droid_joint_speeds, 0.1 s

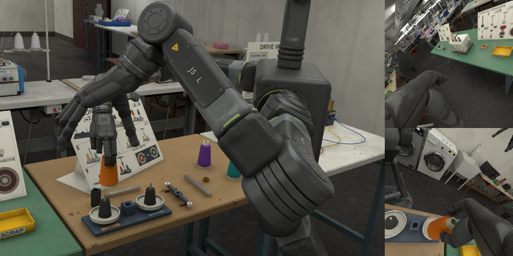R joints 90 21 -101 71 -50 67 106, 475 -19 210, -1 -1 -100, -40 92 0, 37, tips 16 20 125, 24 71 126, 6 72 125, -10 43 56, -22 42 51. L joints 115 91 -74 121 84 -100 43, 333 434 452, 0 -1 -100, -96 -30 1, 96, tips 15 12 123, 21 -106 124, 4 -106 125, -13 -107 122, -28 -104 102. Torso joints 377. Base. Camera 93 1070 711, 12 -94 -32, -99 -15 7

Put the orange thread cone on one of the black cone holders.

[-0.06, -0.15, 0.00, -0.12, -0.02, -0.11, 0.05, 0.78, 0.000, 0.000, 0.000, 0.000, 0.000, 0.000, 0.000, 0.000, 0.000, 0.000, 0.000, 0.000, 0.000, 0.000, 0.000, 0.00, -0.01, 0.00, 0.00, 0.00, -0.01, 0.01, 0.00, 0.000, 0.000, 0.000, 0.000, 0.000, 0.000, 0.000, 0.000, 0.000, 0.000, 0.000, 0.000, 0.000, 0.000, 0.000, 0.000, 0.000, 0.000, 0.00]
